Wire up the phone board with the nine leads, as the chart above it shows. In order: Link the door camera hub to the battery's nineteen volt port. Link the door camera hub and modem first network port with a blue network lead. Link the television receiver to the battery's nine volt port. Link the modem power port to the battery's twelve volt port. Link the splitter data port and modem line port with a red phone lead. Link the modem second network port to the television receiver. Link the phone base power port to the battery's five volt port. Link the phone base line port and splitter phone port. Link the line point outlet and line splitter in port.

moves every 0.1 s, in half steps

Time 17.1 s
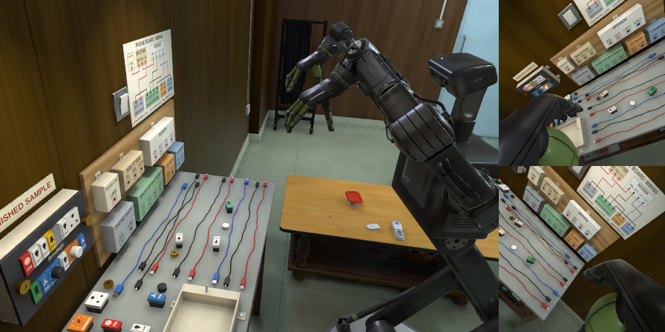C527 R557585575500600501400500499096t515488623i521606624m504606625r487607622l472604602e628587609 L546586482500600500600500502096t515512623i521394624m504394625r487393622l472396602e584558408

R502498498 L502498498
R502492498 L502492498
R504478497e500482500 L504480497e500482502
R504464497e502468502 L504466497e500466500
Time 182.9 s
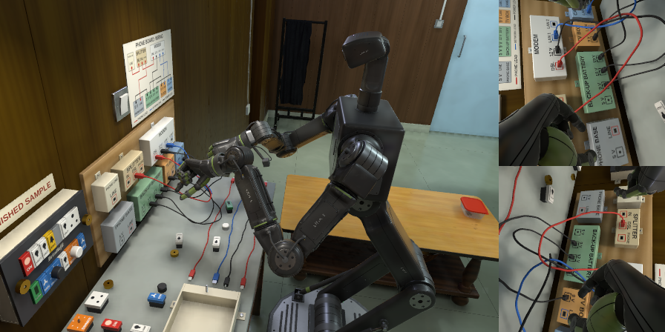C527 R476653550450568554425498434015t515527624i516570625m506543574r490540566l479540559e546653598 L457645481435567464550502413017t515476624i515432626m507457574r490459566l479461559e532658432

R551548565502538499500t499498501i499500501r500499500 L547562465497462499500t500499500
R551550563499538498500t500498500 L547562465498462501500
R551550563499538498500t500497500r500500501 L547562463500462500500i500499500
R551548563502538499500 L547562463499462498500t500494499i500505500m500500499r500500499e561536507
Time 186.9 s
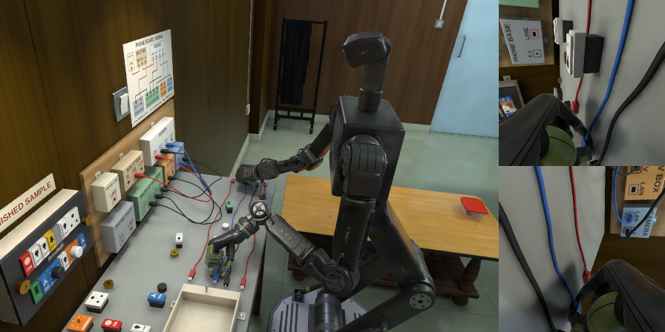C527 R507692588512567573401500516006t515531625i516560626m506543574r490540566l479540559e576670604 L486694451489566426599500485004t515467625i515440626m507457574r490460565l478461559e571676435

Rt500505498i500496498r500500499 Lt501484495i502515495l501500497
Rt501511497i501491496m501500497r500500497l500500498 Lm500500497r500500497
Rt501515496i502488496 L501496502i503515494m500500497r500500497l501499498
R502490499t501513496m500500497r500500497l501500497 L501490502t502485495m500500497l500500498
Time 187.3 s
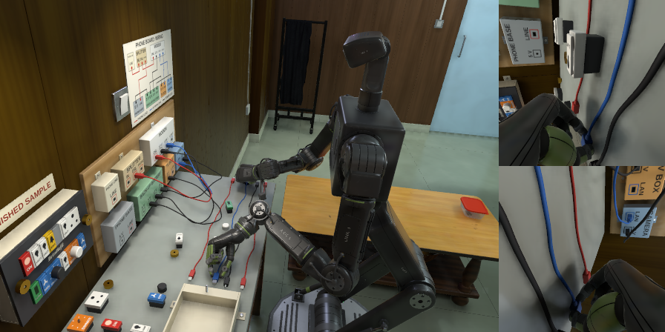C527 R507692588512567573401500516004t515533624i516559625m507544571r490540564l478540557e576670604 L486694452489566426599500485003t515467624i516441625m507456570r490460562l479460556e571676435

R501482497t501513496i502487496m500500497r500500497 L501482502m500500497r500500497l500500498
R501470496m500500497r500500497l501501498 L503472503i502515495m500500497r500500497l500500498
R501466496m500500497r500500497l500500498e497506486 L504466505
R501476497m500500497r500500497l500500498e501508485 L501474504m500500497r500499498l500499498
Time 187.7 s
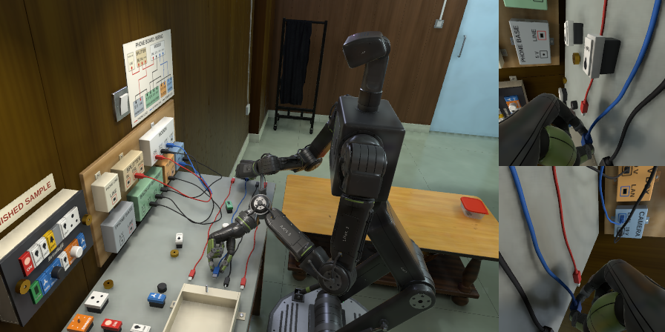C527 R507687587511567573401500515004t515533624i516559625m507544568r490540560l479540555e575670602 L486688452489566426599500485003t515466624i516440626m507456566r491460559l479460553e569676436

R502490499
Rm500500497r500501497l500501498 L502496499
Lm500499498r499499498l500499499
R503498501m500500497l500501498
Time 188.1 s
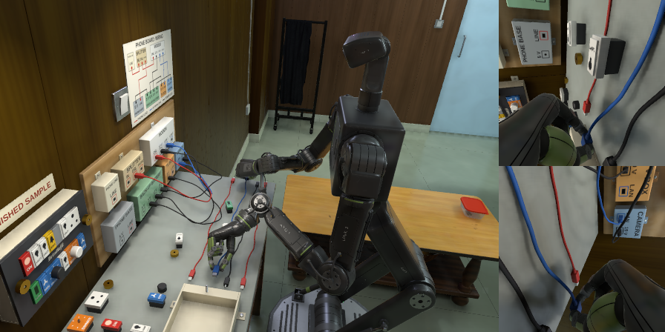C527 R507686587512567573401500516004t515533624i516559625m507544565r491541557l479541552e575670602 L486688452489566426599500485003t515466624i516440626m507456564r490459557l478459552e568676436

R504490501m500501498r499501499 L507488502
R509482503e509506495 L510474505499502503500r500498499l500500499
R507466508498494501500e515508493 L512456517499506503500
R503454514498488501500r500502499l500501499e514506497 L514444529500510500500
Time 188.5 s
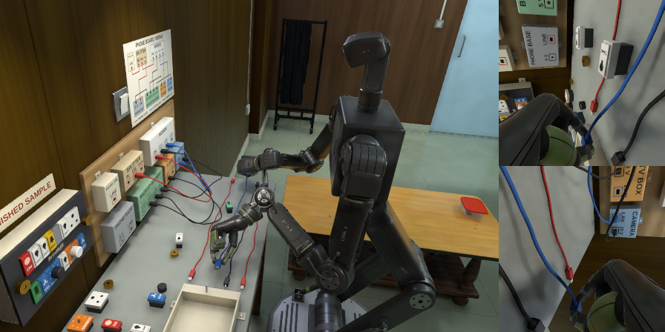C527 R508682588510567573401500514004t515533624i516559625m507545563r490541557l478541551e577671601 L487683454487566426599501483003t515466624i516440626m507455563r490457556l478458551e568676437

R492442521500482500500e511502501 L509434547500518500500e465498516
R484438527500478500500e507500502 L504430562500524500500e453496524
R473442521501472502500e501492515 L495432575500530500500
R469450515501468502500 L490440583500532500500
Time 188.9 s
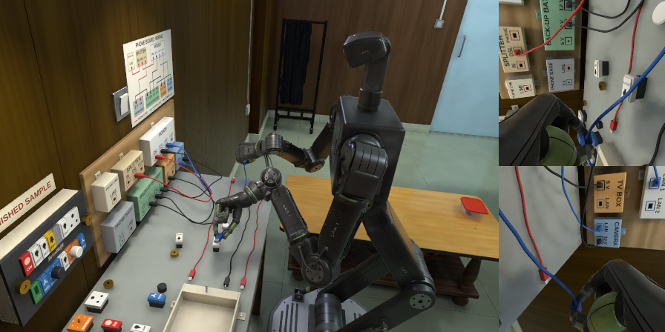C527 R503669593496567574400500495004t515533624i516559625m507545563r490543556l478542551e578671602 L487667469472566430593501464003t515466624i516440626m507455563r490457556l478458551e559676442

R467462502500466500500 L485446589500534500500
R470472491500466500500 L482450590500534500500
R471478482499466503500 L479452589500534500500
R470480480499466503500 L479454589502536499500
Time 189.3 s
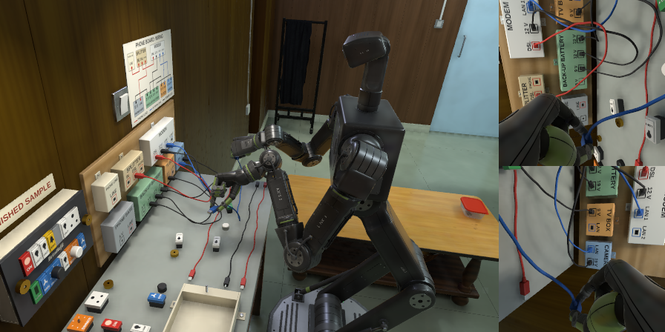C527 R495663591477568570405499470004t515533624i516559625m507545563r490543556l478542551e576667608 L482657489456566439581500441003t515466624i516440626m507455563r490457556l478458551e547674453

R470480480500466500500 L479454589502536499500
R470480480500466500500 L477454588500534500500
R470482480498466501500 L477454590500534500500
R470482480499466503500 L477454590502536499500e453466543
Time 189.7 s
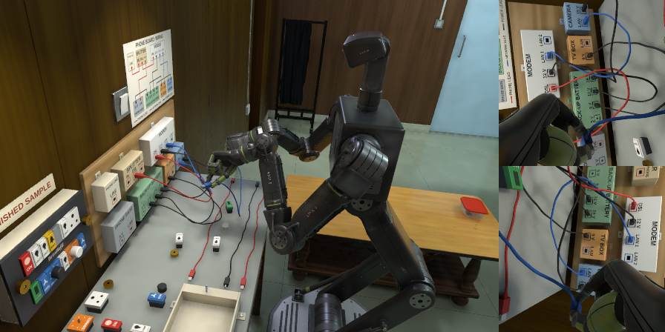C527 R487660587461568562415499447004t515533624i516559625m507545563r490543556l478542551e574664612 L476647510442567453563500423003t515466624i516440626m507455563r490457556l478458551e537668465

R470482480499466503500 L479454589503536501500e440454522
R470480480498464501500 L478452587503536501500e427438503
R470482478500464500500 L476454586502536499500e422428494
R468480479500466500500 L475454584502536499500t503485496e426420493
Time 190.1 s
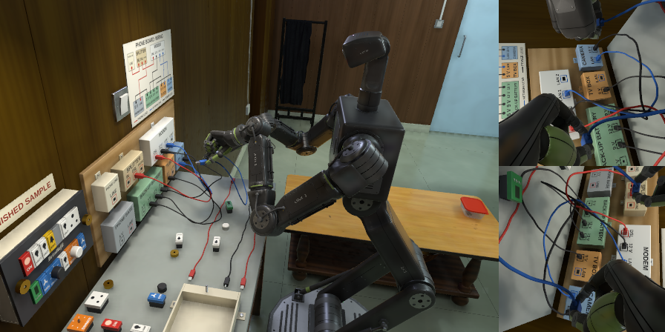C527 R480656582446568550432499427004t515533624i516559625m507545563r490543556l478542551e572659617 L470637530432567470541500409003t515466624i516440626m507455563r490457556l478458551e522655468

R470482478498466501500 L475456584502534499500e433416495
R470480480498466501500 L476454586502534499500e443414500
R466486482498466501500 L473460585502536499500e461430515
R462492481499466503500 L470468582504534499500
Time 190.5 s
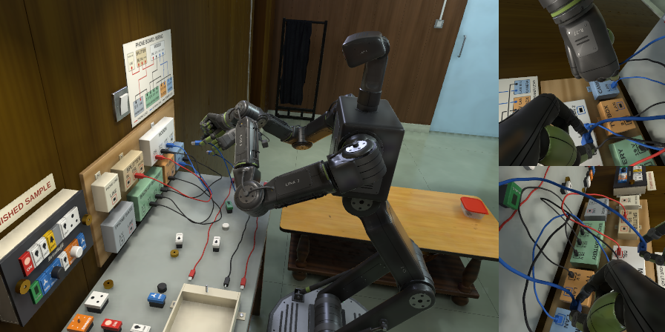C527 R473653578436568536450499414004t515533624i516559625m507545563r490543556l478542551e568653620 L465630547427567486519500402003t516466625i516440626m507455563r490457556l478458551e510638470

R454506482501468502500 L465486577504532499500
R444520483500470500500 L460504570503530501500
R431538483498472501500 L454526564503528501500
R427550484498476501500 L449542557502526499500
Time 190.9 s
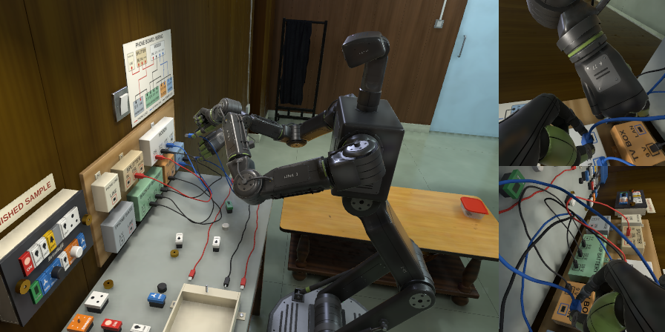C527 R458659574429568519472498404004t515533624i516559625m507545563r490543556l478542551e561650619 L455632566426567504495501400003t516466625i516440626m507455563r490457556l478458551e509633477

R432554487501480502500 L452544545502522499500
R442552490501484502500 L457540535503516501500e494478513
R456544494501490502500 L465530522503510501500e488468502
R472534497500494500500 L473518509e489472499
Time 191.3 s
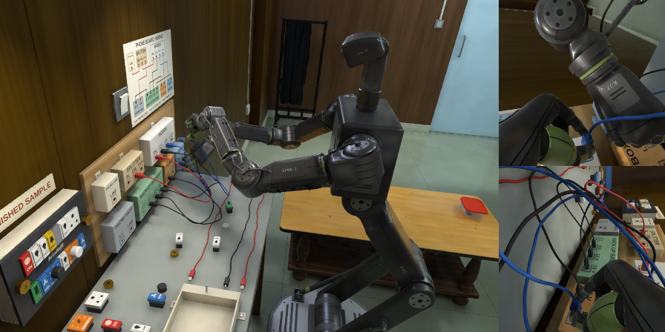C527 R446670573427568512482498402004t515533624i516559625m507545563r490543556l478542551e554650613 L446639574427567512484501401003t516466625i516440626m507455563r490457556l478458551e508628480

R484522497 L484508501e496484501
R491514499 L491504499
L497500499
hold
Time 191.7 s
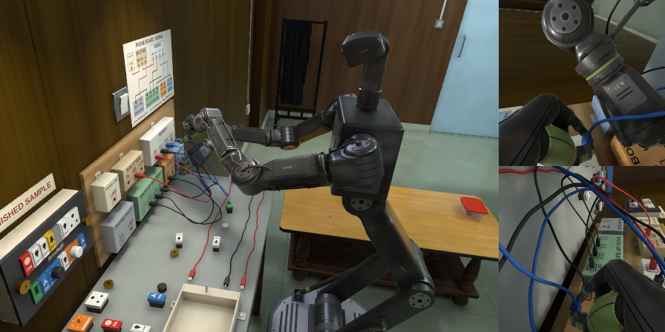C527 R444673573427568511483498402004t515533624i516559625m507545563r490543556l478542551e552650611 L444641574427567513484501401003t516466625i516440626m507455563r490457556l478458551e507626480

hold
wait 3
R503498497 L503498495500502500500
hold
L503496495
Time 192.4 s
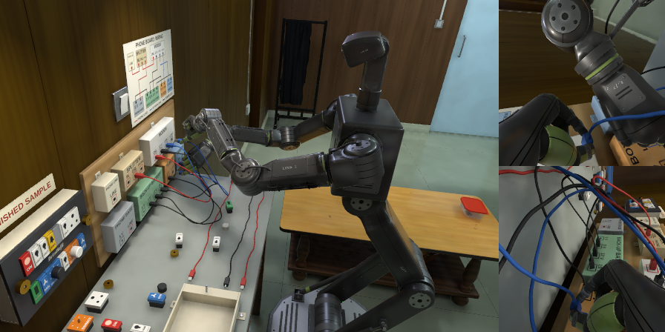C527 R444673573427568511482498402004t515533624i516559625m507545563r490543556l478542551e552650611 L444641574427567513483501401003t516466625i516440626m507455563r490457556l478458551e507626480

hold
hold
R497496497501500502500 L497496499
R491496499 L493494498499500498500e495482504
R487496498503500501500 L491494499499502498500e492476503
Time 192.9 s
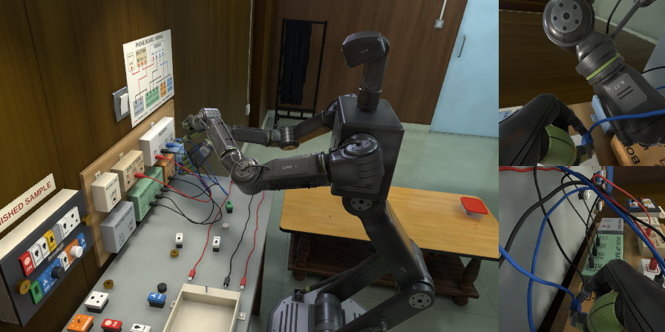C527 R443673573427567511483498402004t515533624i516559625m507545563r490543556l478542551e551650610 L443640574427568513483501401003t516466625i516440626m507455563r490457556l478458551e507625480

R487496500 L489494497e493476504
R489496499 L491496499t501485495e494480506
R491496499 L494496500e496482506
R493498498 L495498497500500500500e497486503
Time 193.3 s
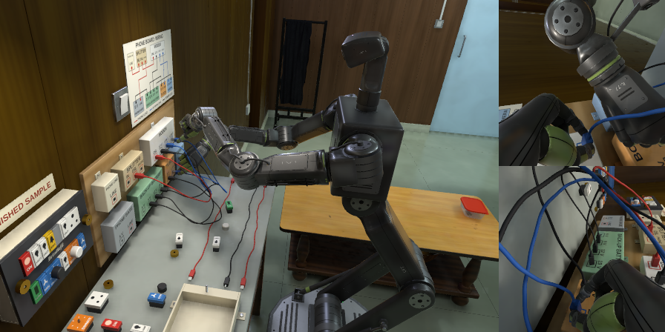C527 R440673573427567512482499402004t515533624i516559625m507545563r490543556l478542551e549649609 L441640575428568514482501402003t516466625i516440626m507455563r490457556l478458551e506621480

R496496499 L495496497e497486505
hold
hold
R499498498
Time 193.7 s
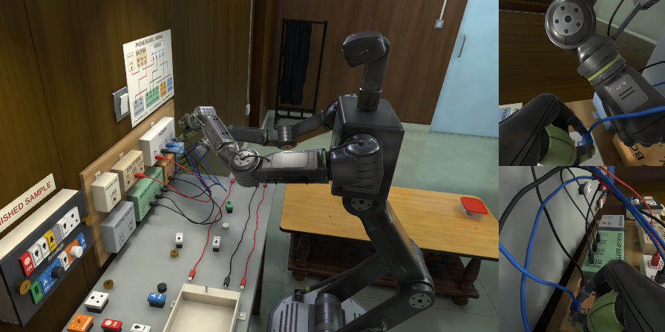C527 R440673573427567512482499402004t515533624i516559625m507545563r490543556l478542551e549648608 L440640575428568514482501402003t516466625i516440626m507455563r490457556l478458551e505619480

hold
hold
R499498498501500502500t502515495i503483493l500500501 Lt501481493i503518493
R500500500501500504500t503526490i505473487r500500501 L499500496501500502500t503471487i505528487m500500501r500500501l501500501
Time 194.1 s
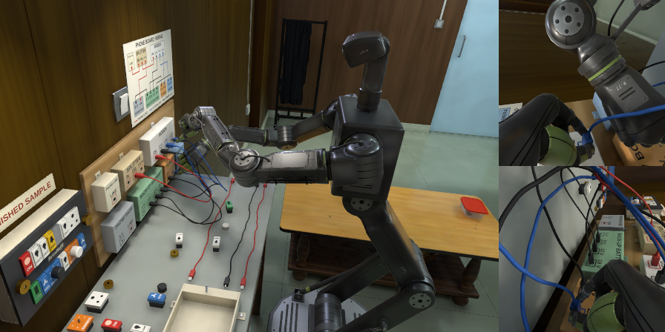C527 R439673573427567512483499402004t516533624i516559625m507545563r490543556l478542551e549648608 L440640575428568514482501402003t516466625i516440626m507455563r490457556l478458551e505619480

R498500501501500504500t504531486i507469483 L497502497t504466483i507533482
R496498499501500504500t504533485i507468483 L494502496501500502500t504466483i507534482m499500500
R492498501r500500499 L492502496i507535482m500500499r500500499
R488500502500498500500l501500499 L488502496501502502500i507534482l500500499
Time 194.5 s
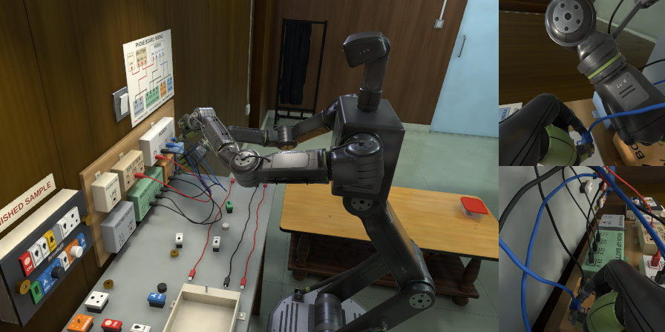C527 R439673574425565512483499401003t516533624i516558625m507545563r490543556l478542551e549649608 L439640575427567514482501402002t516465624i516440626m507455563r490457556l479458551e505619480

R486500503 L485502494
R487498504500498500500 L483504493500502500500e497486503
R483500506501498502500 L481504494500502500500
R481500506501498502500 L476506491500502500500
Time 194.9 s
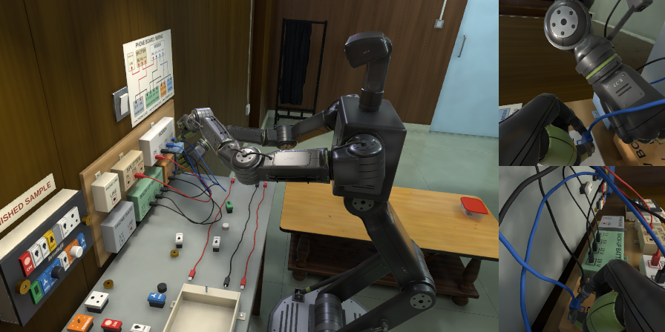C527 R438673574425565510485499401003t518534624i516558625m507545563r490543556l478542551e547648607 L438640575427567516479501402002t517464624i516440626m507455563r490457556l478458551e505617481

R477502508501498502500 L474508492t502468484e499488503
R475502508501498502500 L472508491498500501500e499486503
R475502508 L473508490498500501500e499490503
Le501498502
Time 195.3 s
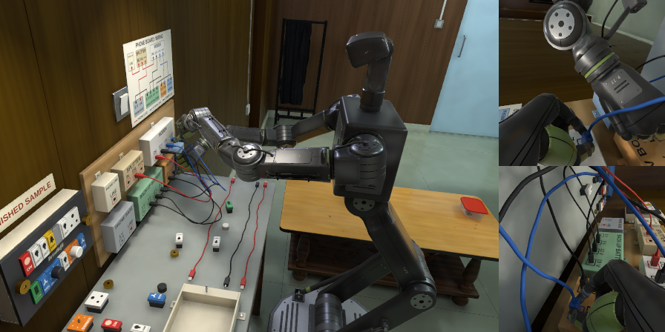C527 R437673574425565509487499401003t518534624i516558625m507545563r490543556l478542551e546647606 L438640575428567517477501403002t517464624i516440626m507455563r490457556l478458551e505615481

R477502508
hold
Rt500529487i506471485 L478508492t501471487i506533484
R481502506t499524490i504476489m500500499 L483508493t500476490i505529487
R485500505t499521492i504479491 L485506494t499480492i504525489
